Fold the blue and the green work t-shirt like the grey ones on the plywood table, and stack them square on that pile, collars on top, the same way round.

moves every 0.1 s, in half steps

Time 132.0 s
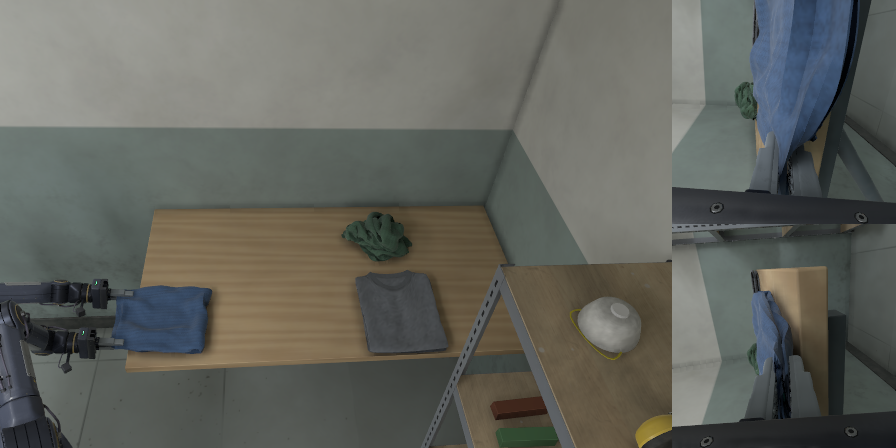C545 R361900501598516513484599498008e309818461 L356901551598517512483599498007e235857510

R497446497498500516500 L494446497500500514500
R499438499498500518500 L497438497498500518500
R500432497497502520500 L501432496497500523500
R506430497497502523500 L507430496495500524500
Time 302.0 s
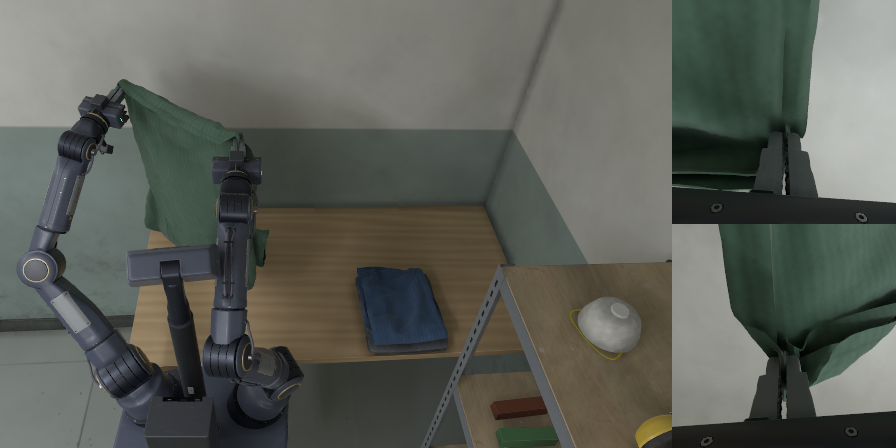C545 R459710526492497600400500492004e465764410 L375710580526482595404500526003e340779476

hold
hold
hold
hold
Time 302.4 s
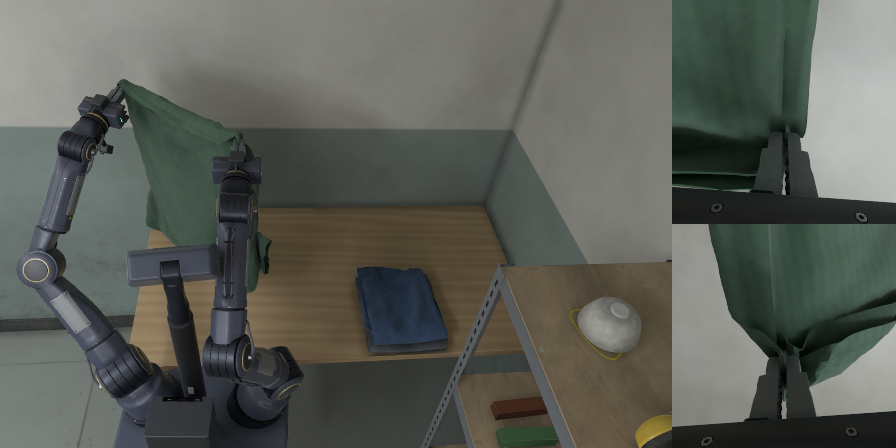C545 R459710526492497600400500492004e465764410 L375710580526482595404500527003e340779476

hold
hold
hold
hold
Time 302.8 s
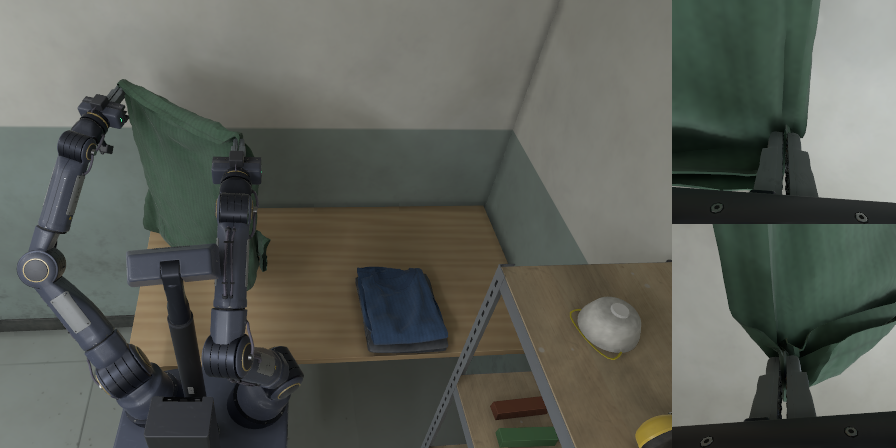C545 R459710526492497600400500492004e465764410 L375710580526482595404500527003e340779476

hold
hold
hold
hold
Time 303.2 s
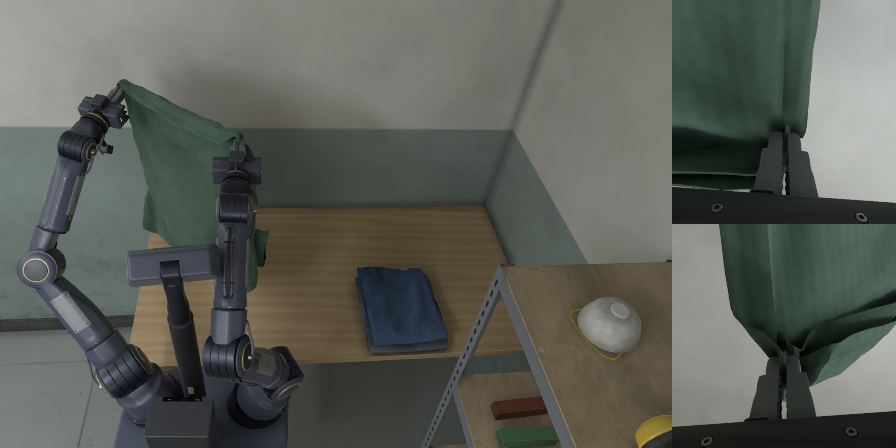C545 R459710526492497600400500492004e465764410 L375710580526482595404500527003e340779476

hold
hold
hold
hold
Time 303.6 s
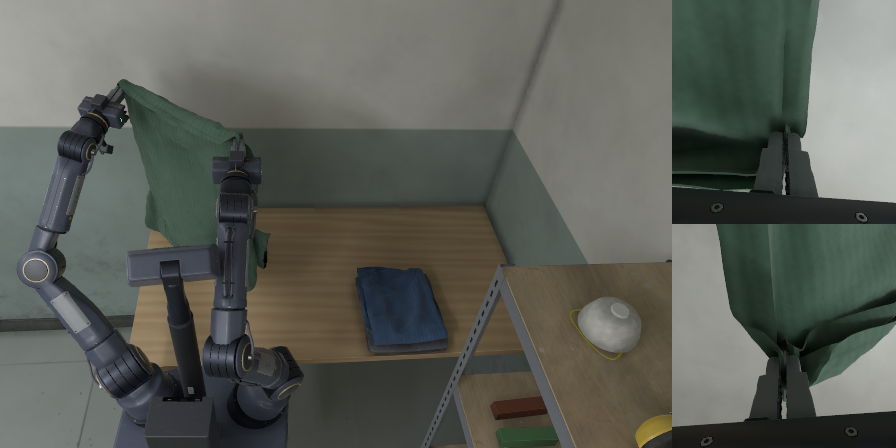C545 R459710526492497600400500492004e465764410 L375710580526482595404500527003e340779476

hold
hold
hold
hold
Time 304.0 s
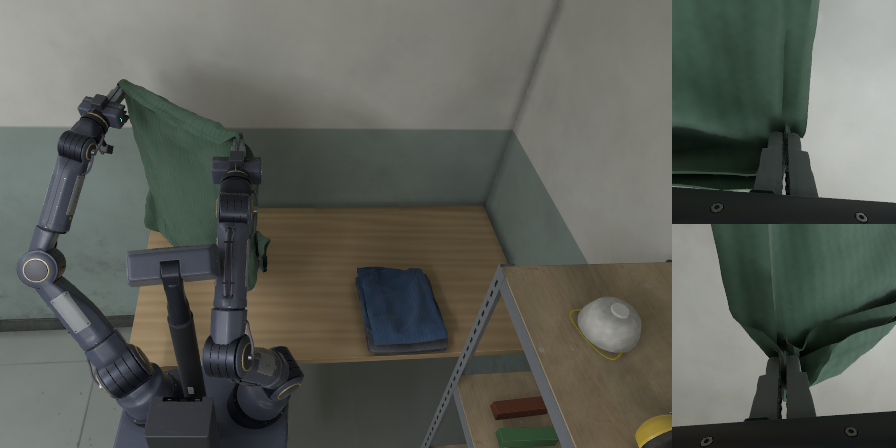C545 R459710526492497600400500492004e465764410 L375710580526482595404500527003e340779476

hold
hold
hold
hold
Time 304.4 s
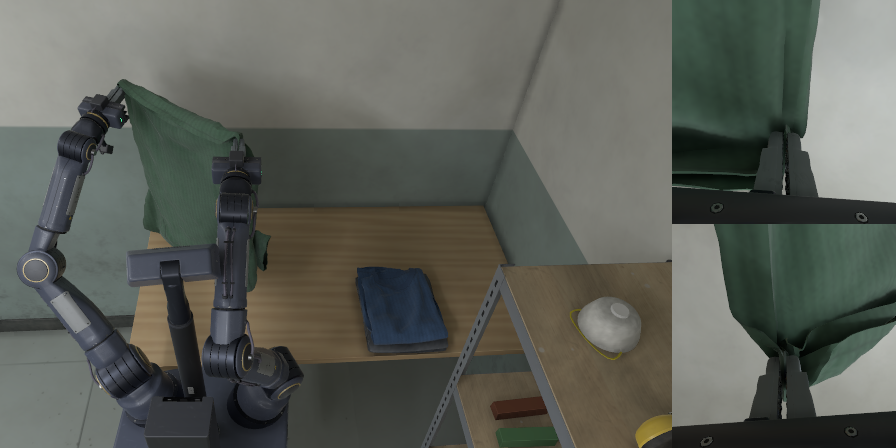C545 R459710526492497600400500492004e465764410 L375710580526482595404500527003e340779476

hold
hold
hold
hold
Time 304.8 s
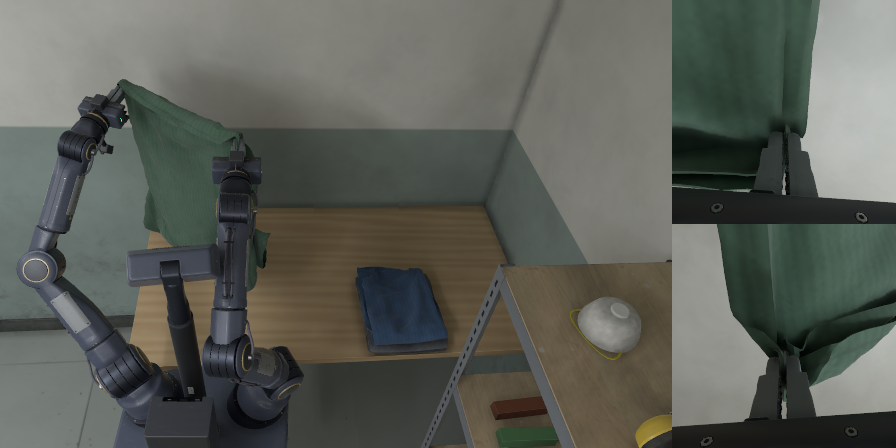C545 R459710526492497600400500492004e465764410 L375710580526482595404500527003e340779476

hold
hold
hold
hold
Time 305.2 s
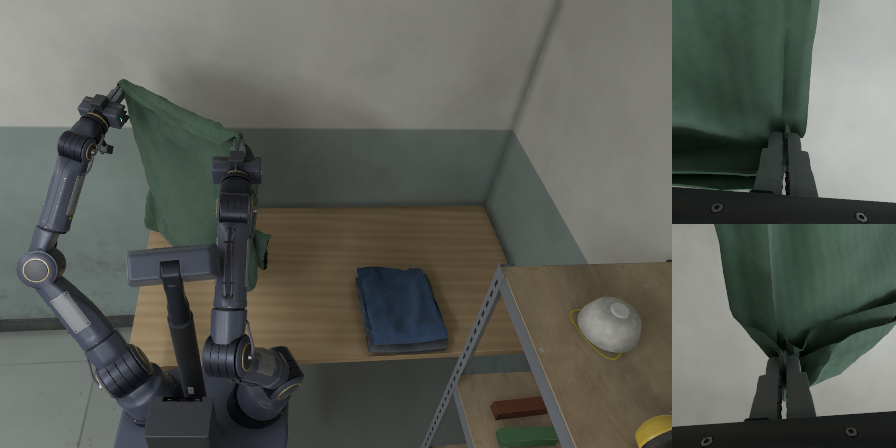C545 R459710526492497600400500492004e465764410 L375710580526482595404500527003e340779476

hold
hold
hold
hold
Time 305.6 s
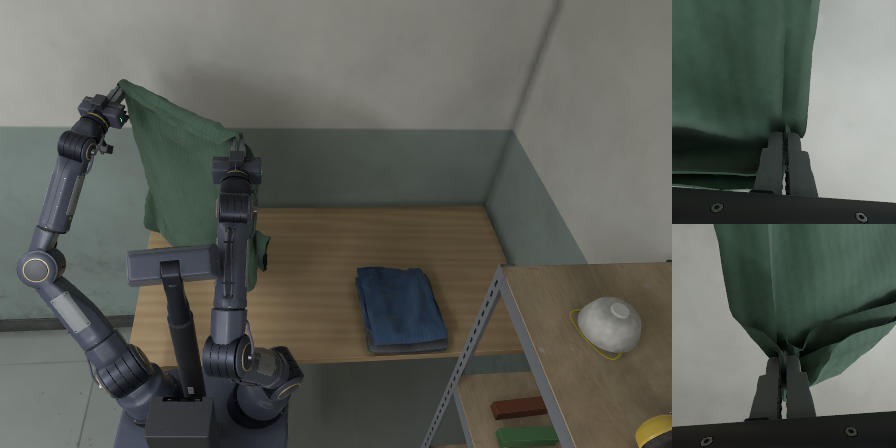C545 R459710526492497600400500492004e465764410 L375710580526482595404500527003e340779476

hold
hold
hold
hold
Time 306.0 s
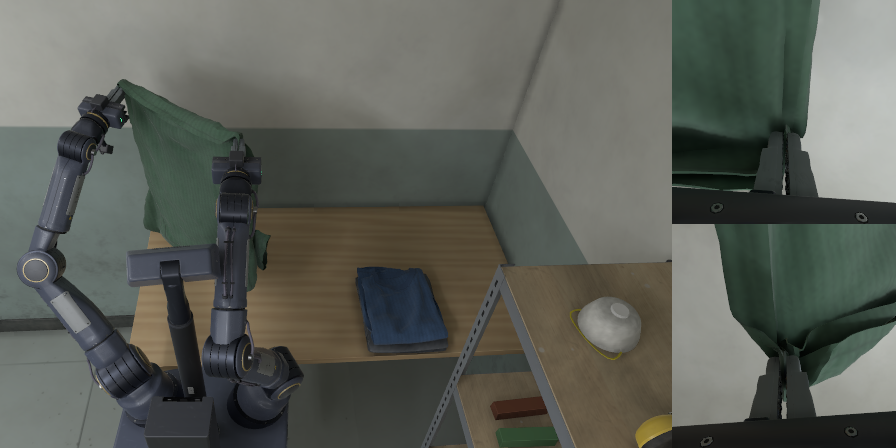C545 R459710526492497600400500492004e465764410 L375710580526482595404500527003e340779476

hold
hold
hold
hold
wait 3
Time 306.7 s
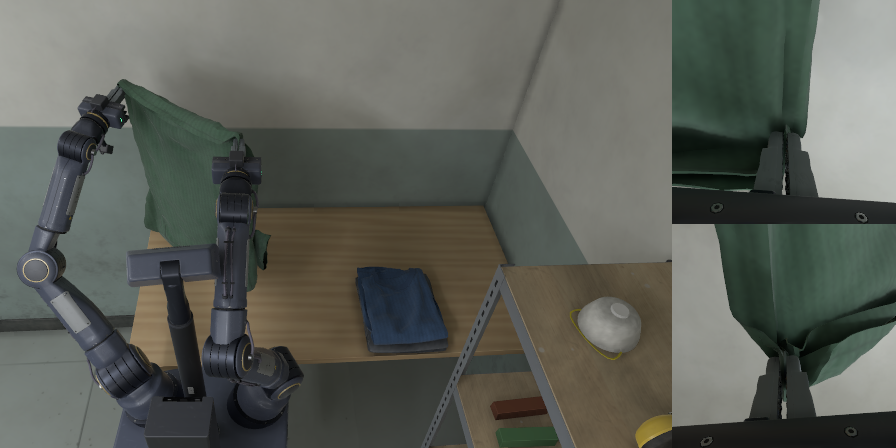C545 R459710526492497600400500492004e465764410 L375710580526482595404500527003e340779476

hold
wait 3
R496500493499496499500 L506500503
R489504491499492499500 L510502510500498500500
R480506491497488500500 L513506516497496500500
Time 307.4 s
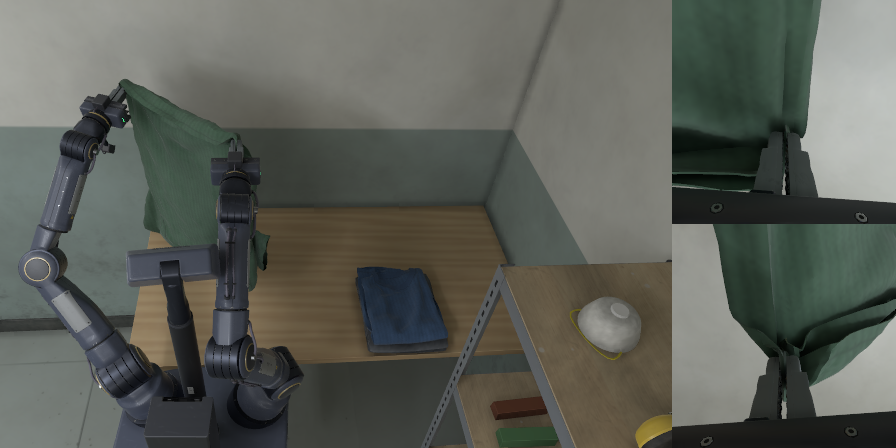C545 R457710525488498599401501488004e467764409 L376711582525483595403500526003e341779477

R475508491496482499500 L514508520496494501500
R470510487494478497500 L515508524496494501500
R470512487494478497500e521496496 L517510529497494500500
R468512487494478497500e504500499 L517510529497494500500
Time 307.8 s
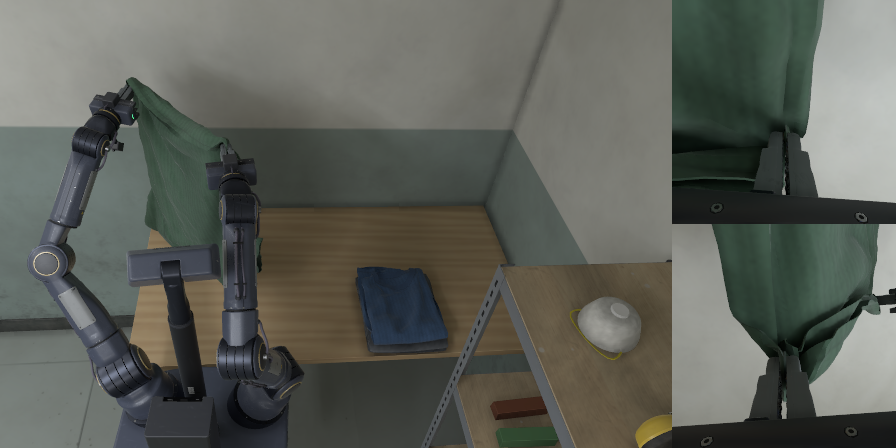C545 R450713523473503596404502473004e473763408 L379713588521486597402501521003e345778481

R465512487494476497500e501498501 L515512530496494501500
R465512487496476499500e507498504 L515512530496494501500
R466512488496476499500e510496504 L517512529497494500500
R465514487494474497500e513494507 L517510529497494500500
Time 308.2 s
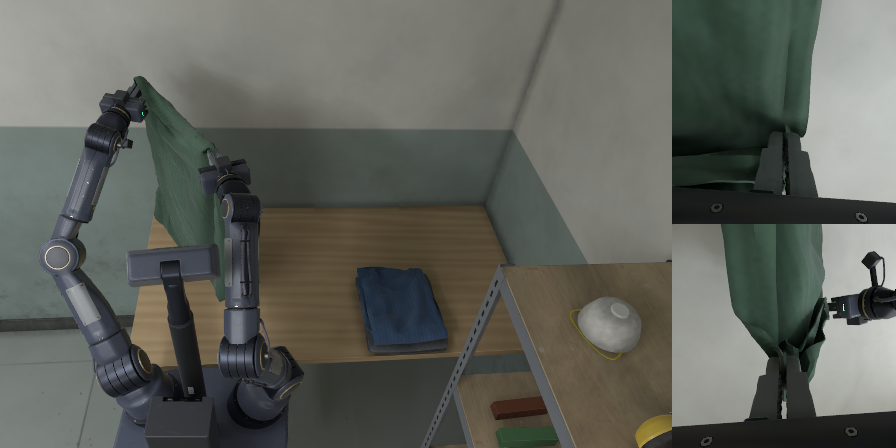C545 R442716521457507590410502456004e473763409 L381716595517489598401501517003e350778485

R466512485494474497500e514492509 L517510529496492501500
R466512485494476497500e515492510 L517512531496492501500
R465512487494476497500e520492512 L517510529497494500500
R463512485494476497500e521490513 L515512530497494500500
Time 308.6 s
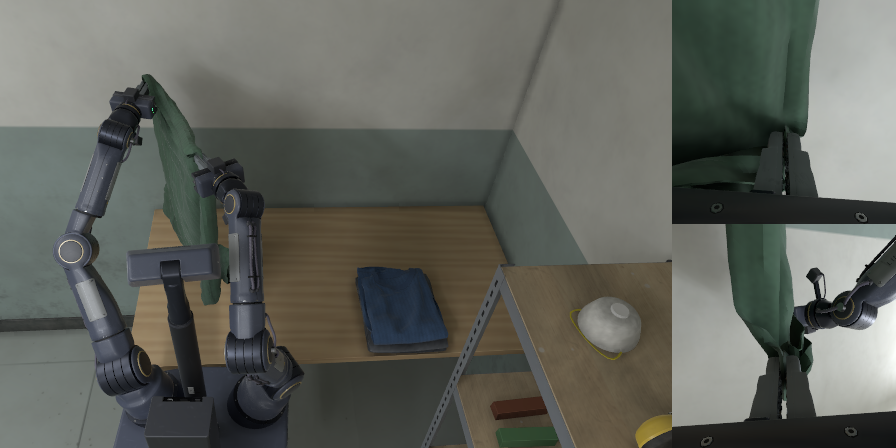C545 R435719519443512582418502443004e476761411 L384719601512491599401501513003e357778491

R466512485494476497500e521490516 L514510528496494501500
R469510485496478499500e513492516 L515510527496494501500
R473510490496480499500e501494516 L514508523499494501500
R476508490496484499500e494494514 L511506517499494501500
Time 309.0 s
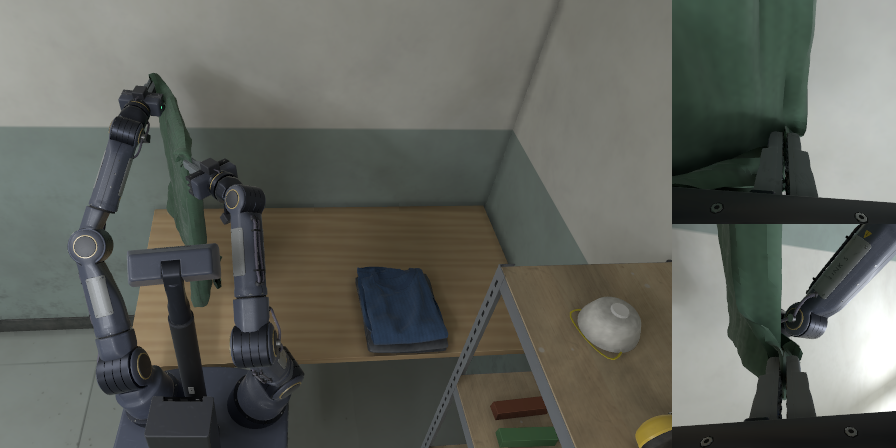C545 R427721517430516570429500429003e478760414 L387721608508494600400500508003e364778496

R483506491499488499500e494496511 L507504513
R493502493500492500500 L504502504
R499500496 L503500500500498500500
R501498496500500500500
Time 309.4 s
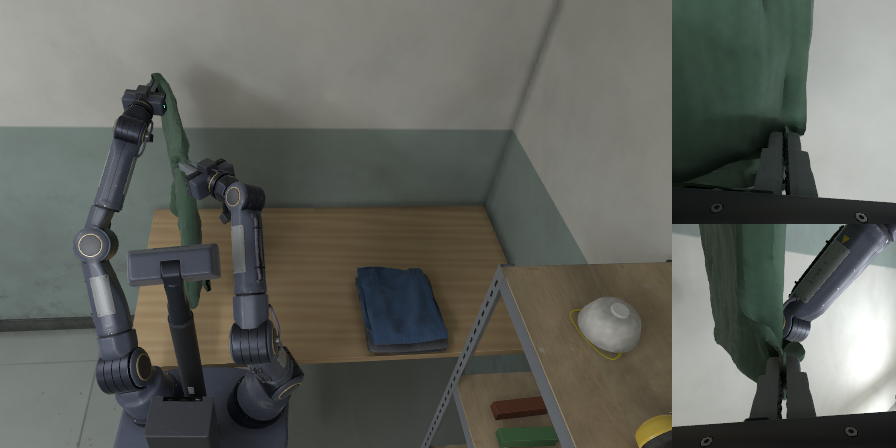C545 R425722516427517566433500426003e478759415 L388722610506495600400500506003e367779497

hold
hold
hold
L500498497
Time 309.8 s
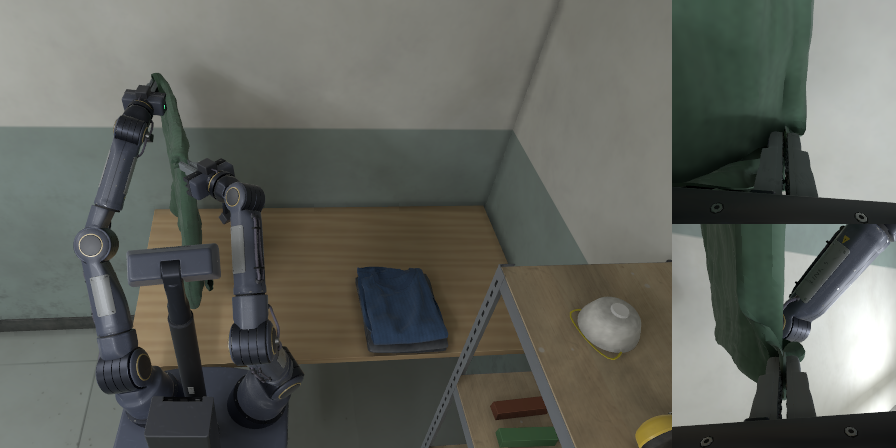C545 R425722516428517567432500427003e478759415 L388722610506495600400500506003e367779497

L497498497
hold
hold
hold
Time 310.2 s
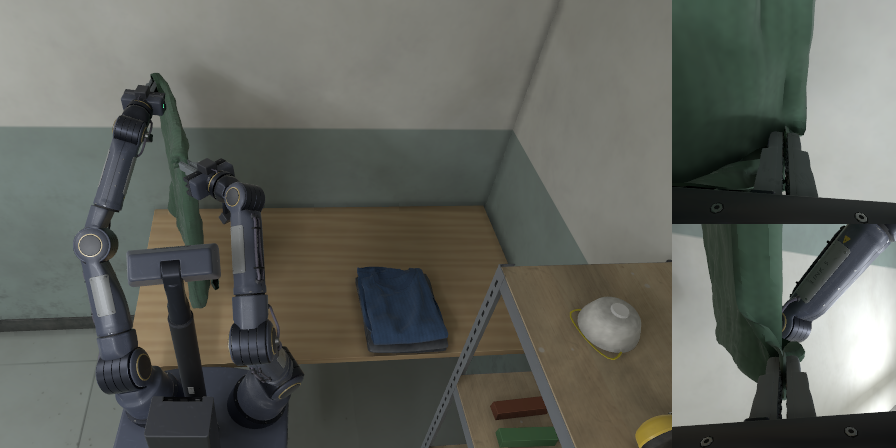C545 R425722516428517567432500427003e478759415 L387722610506495600400500506003e367779497

hold
hold
hold
hold
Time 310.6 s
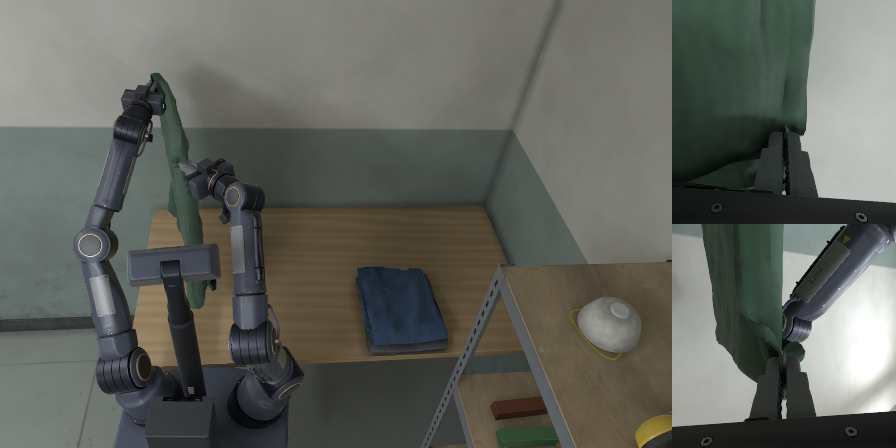C545 R425722516428517567432500427003e478759415 L387722610506495600400500506003e367779497

hold
hold
L501498499
R502502493e494502497 L501500501
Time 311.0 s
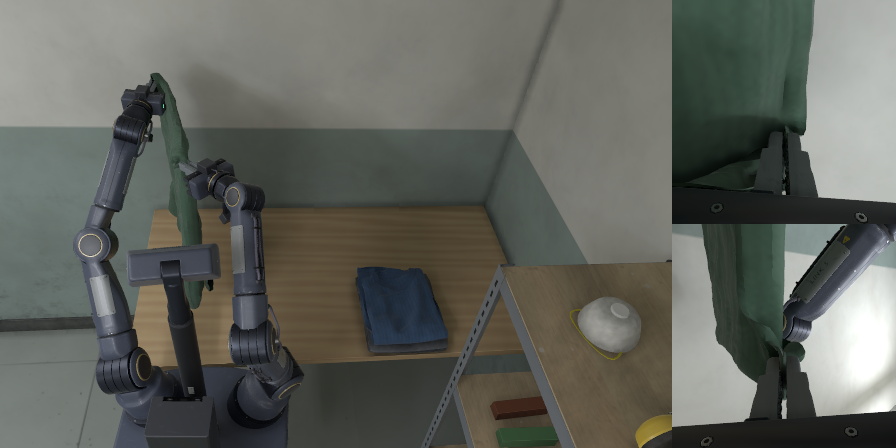C545 R425722516428517567432500427003e478759415 L387722610506495600400500506003e367779497

R504502490500498500500e489504494 L500500503
R504502487e487504493 L499500504
R506502489e487504493 L499502504
R506504486e487506490 L499502504
